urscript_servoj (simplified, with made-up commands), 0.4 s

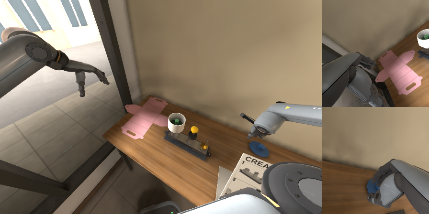R joints 70 121 -108 108 -125 49 -80, 338 -610 959, 0 0 -100, 25 -97 0, 26, tips 17 26 123, 25 68 124, 6 68 124, -13 40 66. L joints 62 69 -36 107 91 -74 6, 603 177 1235, 0 0 -100, -71 70 -1, 96, tips 17 13 122, 29 -106 123, 6 -107 125, -18 -107 121. Torso joints 745. Base. Camera 130 -19 1504, 71 -17 -69, -23 -97 0
right: servoj([1.2156, 2.1057, -1.8866, 1.8785, -2.1741, 0.8537, -1.3920])
right: rq_move(186)
right: set_thumb([0.017, 0.026, 0.123])
right: set_index([0.025, 0.068, 0.124])
right: set_middle([0.006, 0.068, 0.124])
right: set_ring([-0.013, 0.040, 0.066])
left: servoj([1.0850, 1.2102, -0.6278, 1.8715, 1.5813, -1.2964, 0.1025])
left: rq_move(0)
left: set_thumb([0.017, 0.013, 0.122])
left: set_index([0.029, -0.106, 0.123])
left: set_middle([0.006, -0.107, 0.125])
left: set_ring([-0.018, -0.107, 0.121])
set_torso([0.745])
set_base([0.000, 0.000, 0.0000])

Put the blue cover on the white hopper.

right: servoj([1.0898, 2.0147, -1.9818, 1.6001, -2.1042, 0.5561, -1.4629])
right: rq_move(187)
